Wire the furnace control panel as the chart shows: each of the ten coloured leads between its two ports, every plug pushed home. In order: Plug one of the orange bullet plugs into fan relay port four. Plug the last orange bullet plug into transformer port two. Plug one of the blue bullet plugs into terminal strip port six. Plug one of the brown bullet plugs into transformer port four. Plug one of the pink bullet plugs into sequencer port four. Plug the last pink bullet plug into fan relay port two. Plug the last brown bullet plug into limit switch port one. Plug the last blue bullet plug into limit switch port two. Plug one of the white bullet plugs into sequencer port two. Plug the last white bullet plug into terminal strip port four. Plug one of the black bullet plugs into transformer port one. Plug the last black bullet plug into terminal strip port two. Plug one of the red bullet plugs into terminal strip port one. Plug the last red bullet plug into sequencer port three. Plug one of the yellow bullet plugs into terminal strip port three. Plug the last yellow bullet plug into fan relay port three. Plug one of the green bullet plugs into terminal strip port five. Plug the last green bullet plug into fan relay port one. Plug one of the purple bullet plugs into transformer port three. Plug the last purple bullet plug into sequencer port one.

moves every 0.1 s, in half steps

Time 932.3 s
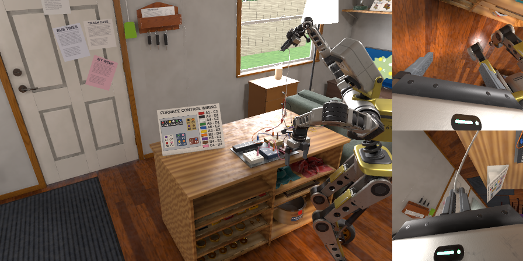C527 R637599728448576539500545411011e710614706 L620705559500600500588500547110e628612498

hold
hold
hold
hold
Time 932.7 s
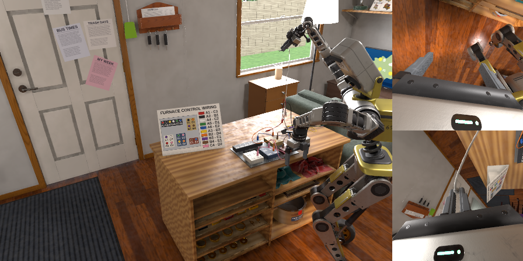C527 R637599728448576539500545411011e710614706 L620705559500600500588500547110e628612498

hold
hold
hold
hold
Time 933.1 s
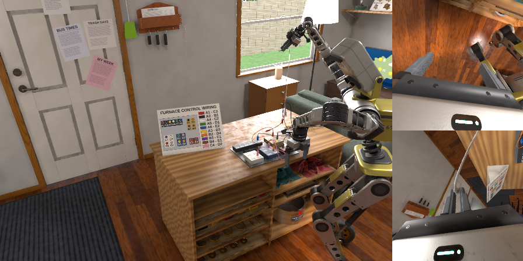C527 R637599728448576539500545411011e710614706 L620705559500600500588500547110e628612498

hold
hold
hold
hold
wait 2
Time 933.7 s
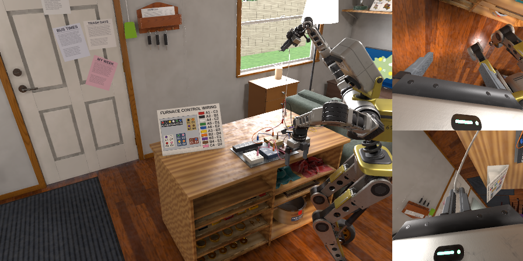C527 R637599728448576539500545411011e710614706 L620705559500600500588500547110e628612498

R498370494523500531500e502454474
R498262489543500558500
R507310481537500545500
R503432493
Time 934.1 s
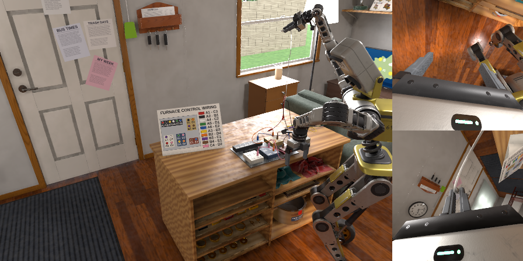C527 R638566725430551551486560422011e709602699 L621705559500600500588500547110e628612499

R498492508
hold
hold
hold
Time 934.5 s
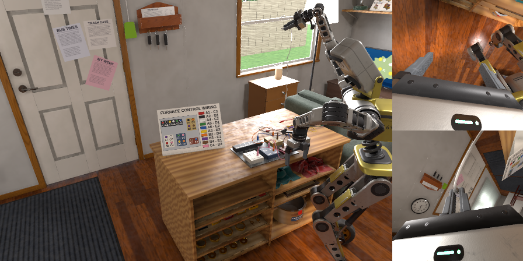C527 R637565726430549552485561423011e709602699 L621705559500600500588500547110e628612498

hold
hold
hold
hold
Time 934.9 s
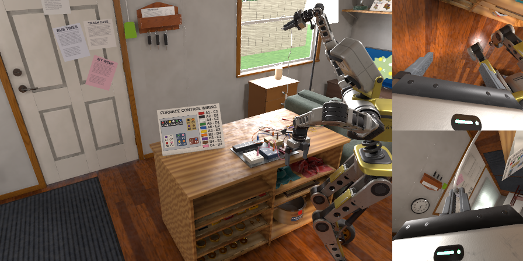C527 R637565726430549552485561422011e709602699 L620705559500600500588500547110e628612498

hold
hold
hold
hold
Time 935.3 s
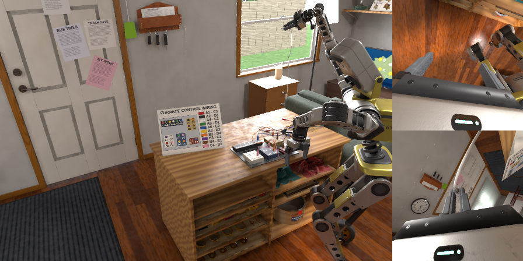C527 R637565727430549552485561422011e709602699 L620705559500600500588500547110e628612498

hold
hold
hold
hold
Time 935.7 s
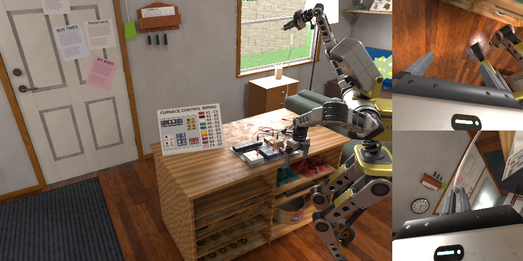C527 R637565726430549552485561422011e709602699 L620705559500600500588500547110e628612498

hold
hold
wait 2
R479518497501492502500
R456538491504482499500
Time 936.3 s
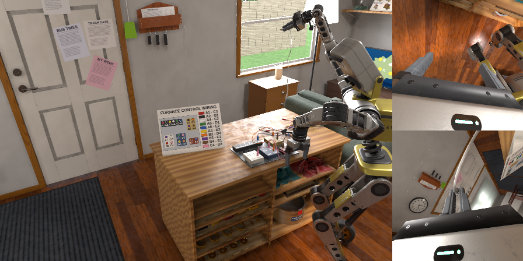C527 R634568726428548550488562422011e709603699 L621705559500600500588500547110e628612498

R436558490507474496500
R426566486509470496500
R424572486511468495500
R424576486512468492500
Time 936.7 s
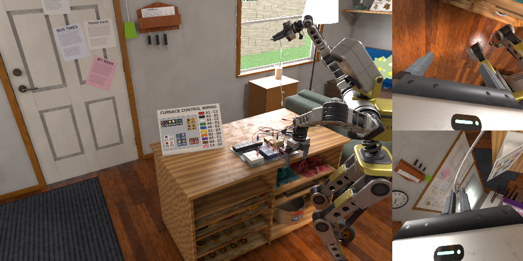C527 R621580723421548538504567426011e707612704 L620705559500600500588500547110e628612498

R425576487513470491500
R427578488517472489500
R428578490519474485500
R428580490519476485500e474512500
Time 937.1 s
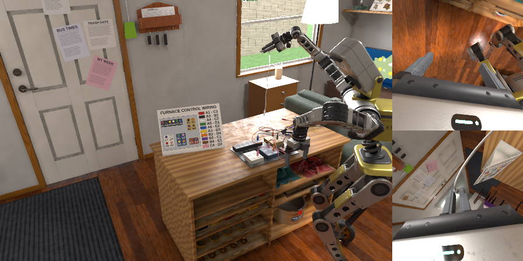C527 R603599720418552526528575440011e703618706 L621705559500600500588500547110e628612498

R428580492521478484500
R432582495519480482500
R439586495520482480500
R449592495522482478500
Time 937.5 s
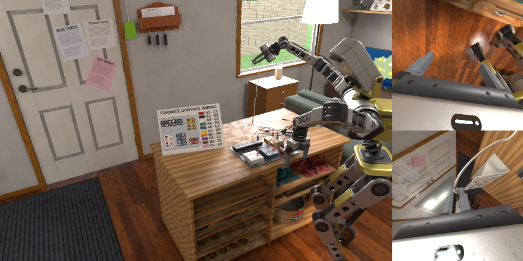C527 R588618719423559523546577457011e695620705 L620705559500600500588500547110e628612498

R465598490521484477500
R477602487521486477500
R484604479521488477500
R488602472521488474500
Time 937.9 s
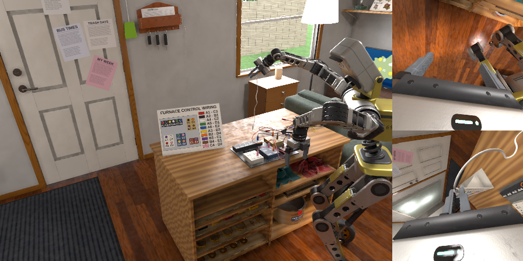C527 R583640715431568525563573475011e690625705 L621705559500600500588500547110e628612498

R492594455520490472500e477504491
R495584438520490472500
R498574427518490473500
R500570421516488473500
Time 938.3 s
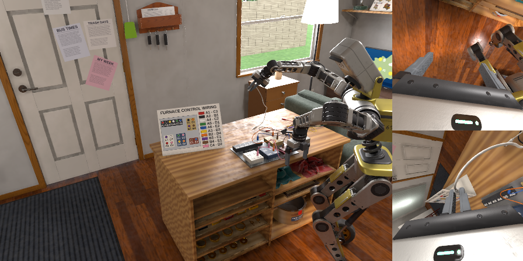C527 R583658702444577531578561490011e684626702 L621705559500600500588500547110e628612498

R501568418514488474500
R500564416514488474500
R498560413516486473500
R495556410516484473500
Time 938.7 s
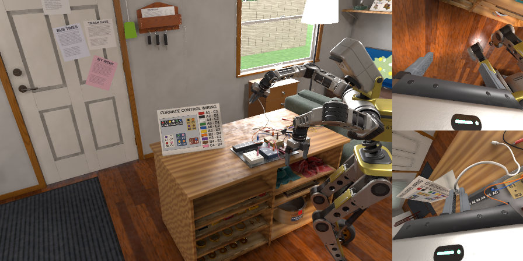C527 R582671683456583535589545505011e673626696 L620705559500600500588500547110e628612498

R495554410514486474500
R495552410514486474500e439498440
R495550410515484476500
R495552410518484476500
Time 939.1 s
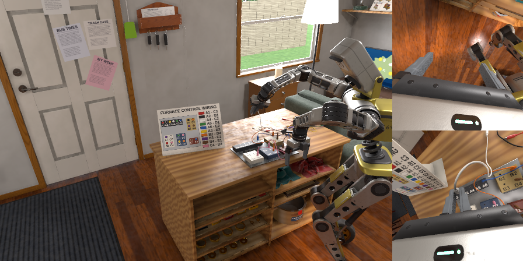C527 R582683664468585541595526520011e660626683 L620705559500600500588500547110e628612499

R496556411516484477500
R496556414517482479500
R496560418518482481500
R496568426518482481500
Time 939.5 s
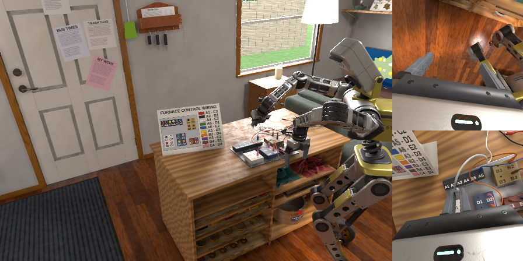C527 R581696645476584549594507534011e649632666 L621705559500600500588500547110e628612499

R497580437513486487500
R497590452507490493500
R498600472
R499600488502498499500
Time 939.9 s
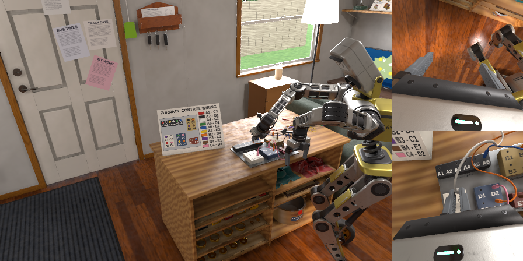C527 R581716637478582552592500540011e644643653 L620705559500600500588500547110e628612499

R499580496
R501554497
R500532500
R500520500
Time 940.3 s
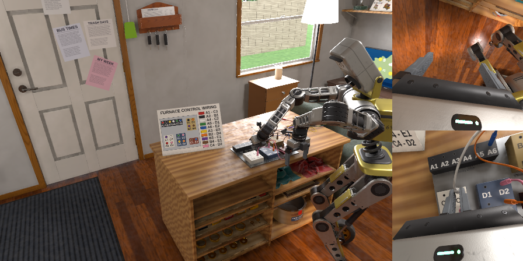C527 R581727636477582553592500540011e643652650 L620705559500600500588500547110e628612498

R500510500
hold
hold
R500500500
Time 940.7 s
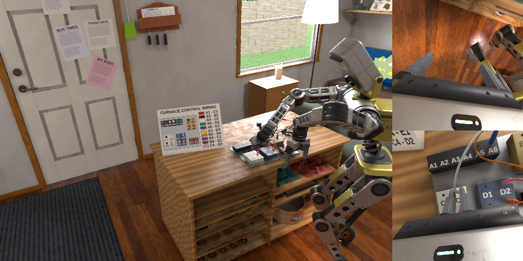C527 R581728636477582552592500540011e643653650 L620705559500600500588500547110e628612498

hold
hold
hold
hold
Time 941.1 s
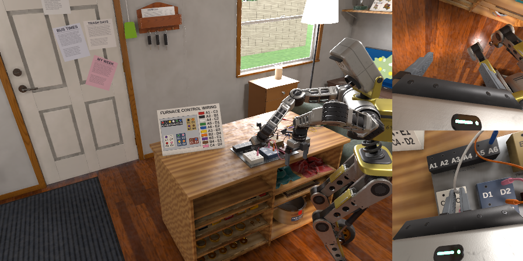C527 R581728636477582552592500540011e643653650 L620705559500600500588500547110e628612498

hold
R500506500
R499510498
R499514498
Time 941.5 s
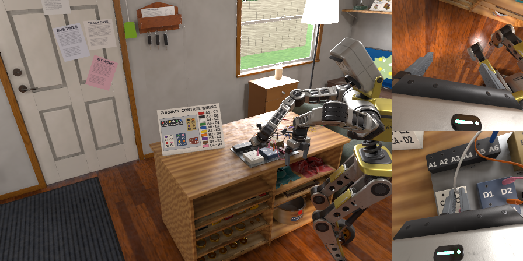C527 R581729636477582552592500540011e643653649 L620705559500600500588500547110e628612498

R500514500
R500518500
R500522500
R500528500
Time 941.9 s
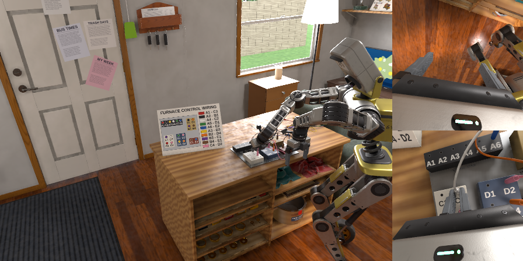C527 R581732636477582553592500540011e643655648 L621705559500600500588500547110e628612498

R500532500
R502526499
R502524499
R502516499
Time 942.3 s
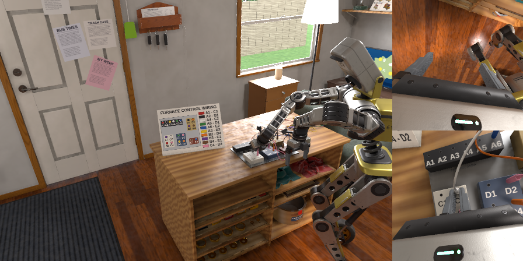C527 R581733636477581554592500540011e643656647 L621705559500600500588501547110e628612499

R502510499
R502508499
hold
hold
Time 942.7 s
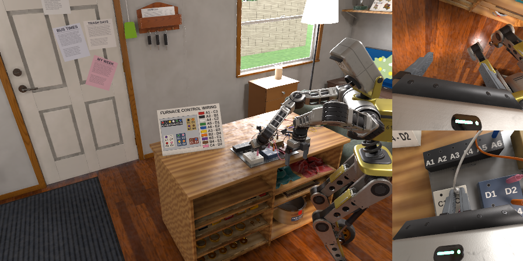C527 R581733636477581553592500540011e643656648 L621705559500600500588500547110e628612498

hold
hold
hold
hold
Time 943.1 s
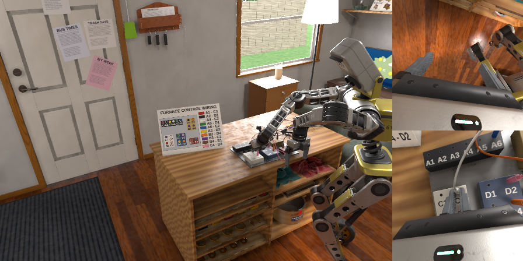C527 R581733636477582553592500540011e643656648 L621705559500600500588500547110e628612498

hold
hold
hold
hold
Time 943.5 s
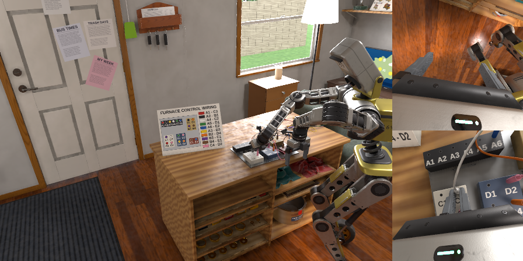C527 R581733636477582553592500540011e643656648 L621705559500600500588500547110e628612498

hold
hold
hold
hold
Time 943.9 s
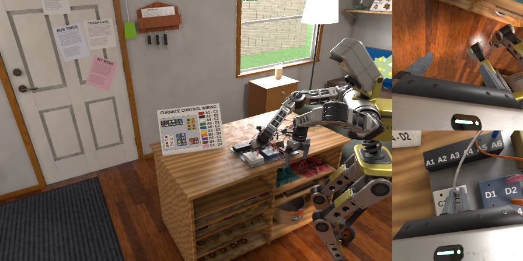C527 R581733636477582553592500540011e643656648 L621705559500600500588500547110e628612498

hold
hold
hold
hold
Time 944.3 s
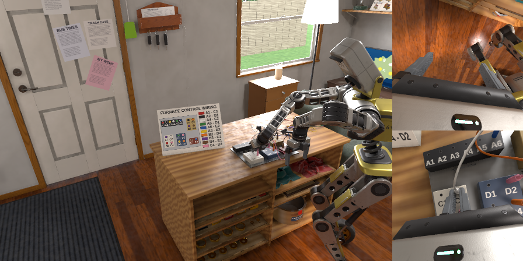C527 R581733636477582553592500540011e643656648 L621705559500600500588500547110e628612498

hold
R500500500500500500500
hold
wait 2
R500500500500500500515
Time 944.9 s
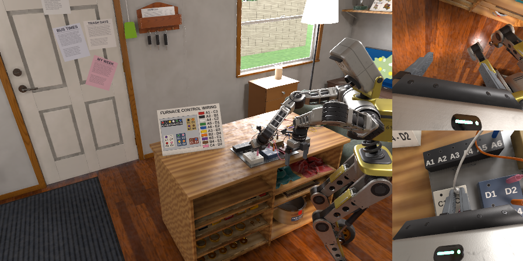C527 R581733636477582553592500540011e643656648 L621705559500600500588500547110e628612498

R500500500500500500509
hold
hold
hold
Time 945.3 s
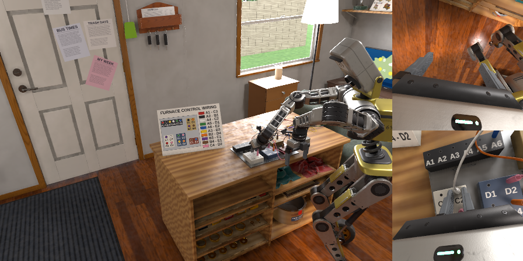C527 R581733636477582553592500540020e643656648 L620705559500600500588500547110e628612498

R503478493
R508444483499500498500
R510414475
R511400473
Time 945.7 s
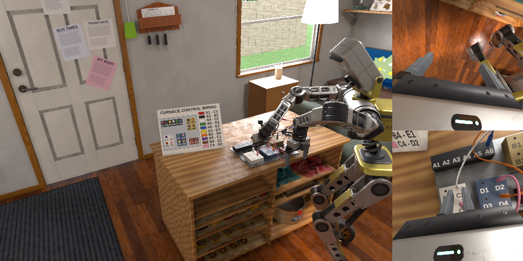C527 R582722633477582553592500540020e643649650 L620705559500600500588500547110e628612498

R513402480499506503500
R510414486498514508500
R507430496497522514500
R503440505498528518500
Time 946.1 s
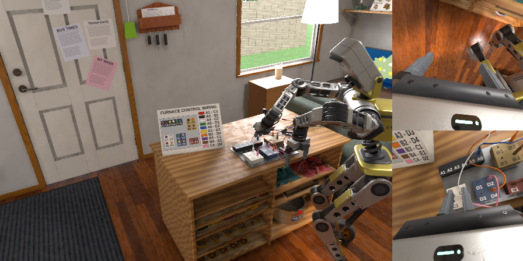C527 R584701630477581554595508529020e644638651 L620705559500600500588500547110e628612498

R505450518496532519500
R507458532494532521500
R504472528497524517500
R500488514
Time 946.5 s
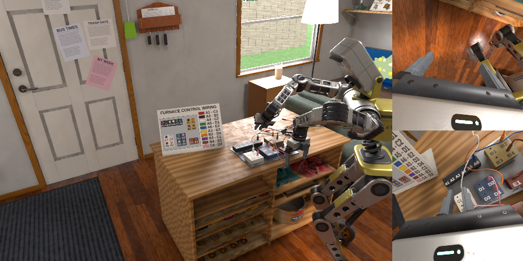C527 R585694635477580556597521510020e645633656 L621705559500600500588500547110e628612498

hold
hold
R501500504500502500500
R504494524498514508500
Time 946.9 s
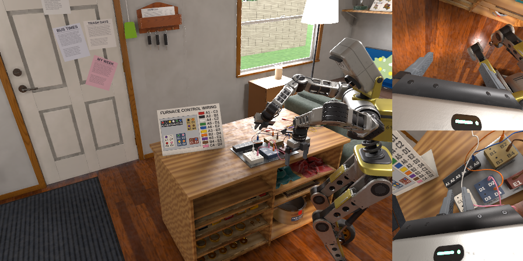C527 R585693636478580556597522508020e645633656 L620705559500600500588500547110e628612498

R507490543495526518500
R509490554495530522500
R509494557495532522500
R507498558495532522500
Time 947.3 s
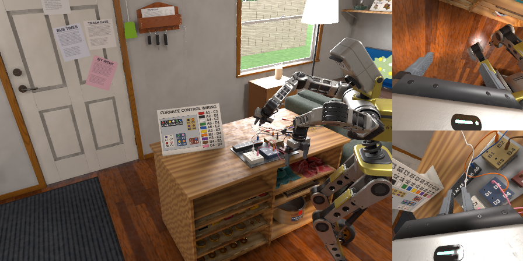C527 R587692648478578558592537485020e648631664 L620705559500600500588500547110e628612498

R507500558495530522500
R509500557495530522500
R509500557495532522500
R509500557495532522500
